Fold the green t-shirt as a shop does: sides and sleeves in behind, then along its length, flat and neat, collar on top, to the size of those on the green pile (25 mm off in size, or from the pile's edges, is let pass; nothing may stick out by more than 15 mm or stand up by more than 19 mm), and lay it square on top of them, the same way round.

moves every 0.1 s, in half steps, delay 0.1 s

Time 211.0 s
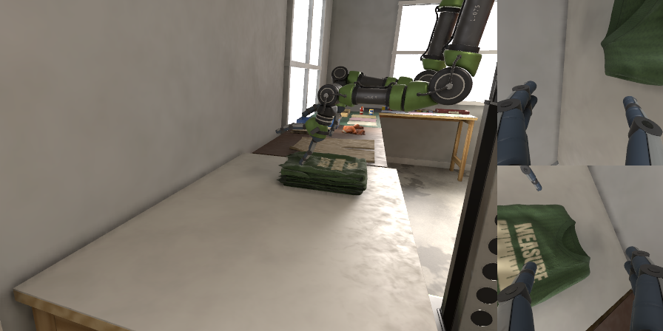C516 R577549605433572480431451553126t500425646i512574647m488574646e680504587 L542562550429562535560578482126t500575646i512428647m488427647e642504485

R530496488 L530476502507498493500i500499500
R530496488502502503500 L530478502507498493500
R530496490 L532480501506498494500
R530496490501502502500 L532480501506498494500
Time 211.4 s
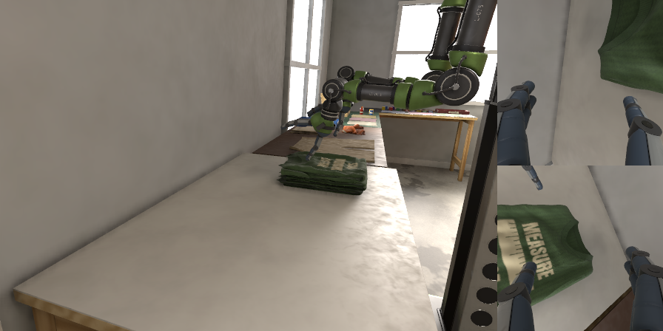C516 R582548603432571481432449553126t500425646i512574647m488574646e685505585 L547558551432563537563576486126t500575646i512426647m488426647e645505483

R530496490501502502500 L534482502507500493500
R531498489501502502500 L535482503507500493500
R530496490502502503500 L537484502507500493500
R530496490 L539486501507500493500
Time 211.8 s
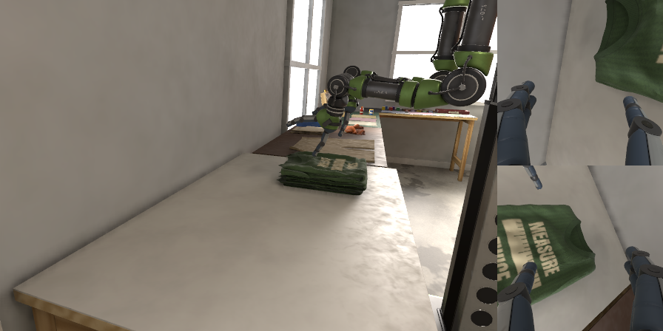C516 R587548602431570482433448553126t500425646i512574647m488574646e691505582 L553555551434565539566574489126t500575646i512426647m488426647e648505481

R528496489 L540484500508500495500
R530496488501500502500 L540484500508500495500
R531496489502502503500 L543486501507500493500
R531496489 L545486499509500492500
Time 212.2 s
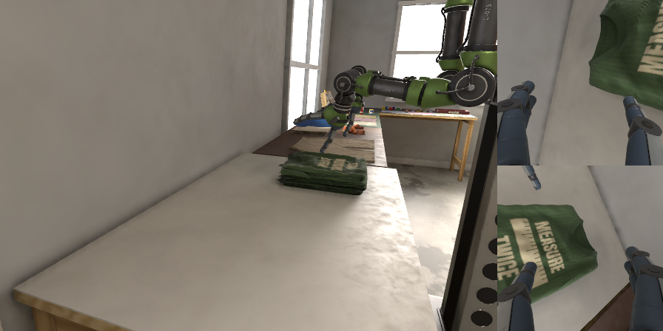C516 R592547600430569483434447553126t500425646i512574647m488574646e696504579 L560553552437565541569572493126t500575646i512426647m488426647e652505478

R530496490502502503500 L547486498509500492500
R528496489 L549486499508500495500
R528496489 L549486499508500495500
R530496490501502502500 L552488500508500495500
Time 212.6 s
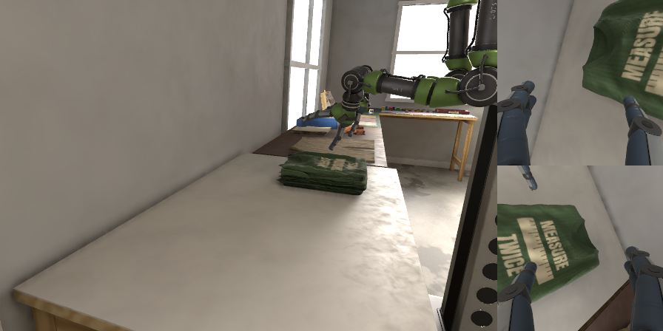C516 R597547599429568485436445553126t500425646i512574647m488574646e702503576 L568550552440566545572569496126t500575646i512426647m488426647e656504474

R530496490502502503500 L552488500507500493500
R531498489 L554488498507500493500
R531496489 L557488499509500492500
R530496490501502502500 L557490499510500493500
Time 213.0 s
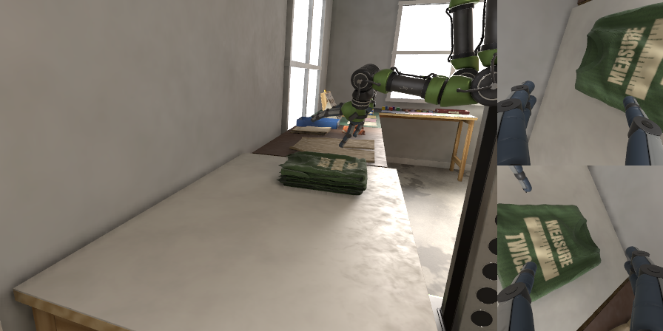C516 R602546597428567486437443553126t500425646i512574647m488574646e707502573 L577548552442566548575566500126t500575646i512426647m488426647e661503469

R530496490502502503500 L557490499510500493500
R530498490 L558492498507502493500
R527498490 L556492497507500493500
R523498492501500502500 L551494498506500494500
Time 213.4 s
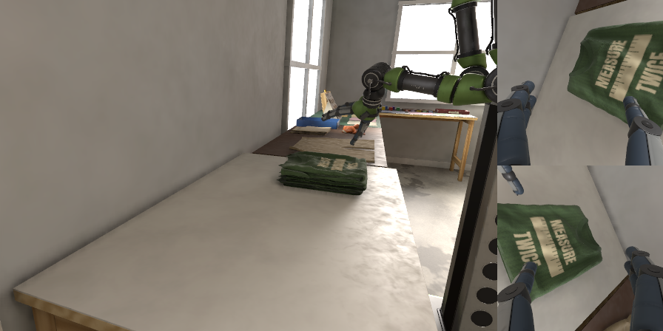C516 R607546595426567487438442553126t500425646i512574647m488574646e712500569 L587547552445566551578563503126t500575646i512426647m488426647e666502463

R519498492 L544496498507500496500
R517498494501502502500 L538496499505502497500
R514498496 L531498499
R512498497 L523498499503500498500
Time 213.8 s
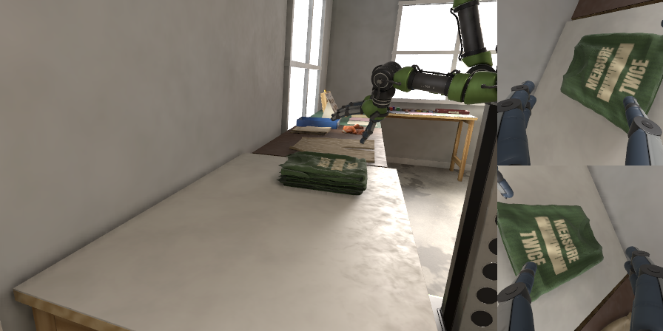C516 R611546594426566488439441553126t500425646i512574647m488574646e716499567 L595546552447566554580560505126t500575646i512426647m488426647e669500458

hold
hold
hold
hold
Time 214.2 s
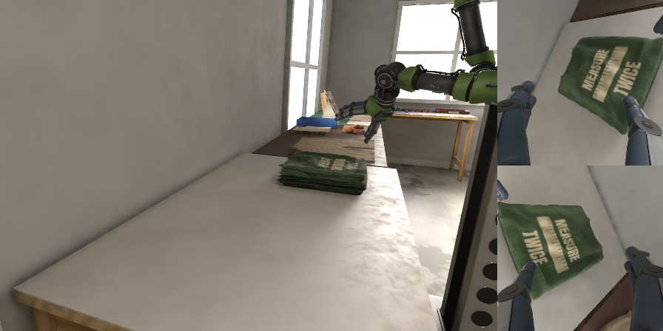C516 R612545594426566489440441554126t500425646i512574647m488574646e717498566 L598546552447565555580559506126t500575646i512426647m488426647e670499456

hold
hold
R500500500 L500500500
hold
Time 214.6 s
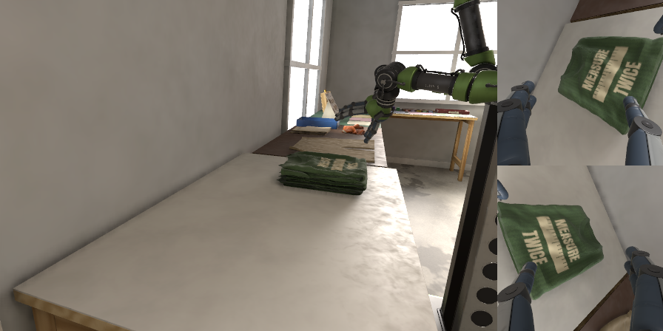C516 R612545594426566489440441554126t500425646i512574647m488574646e717498566 L598546552448565555580559506126t500575646i512426647m488426647e670499456

hold
hold
hold
hold
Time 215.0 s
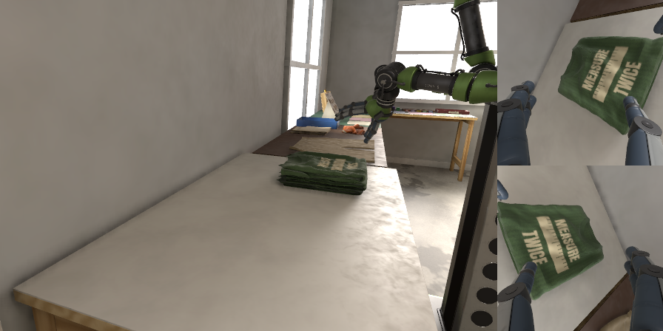C516 R612545594426566489440441554126t500425646i512574647m488574646e717498566 L598546552448565555580559506126t500575646i512426647m488426647e670499456

done
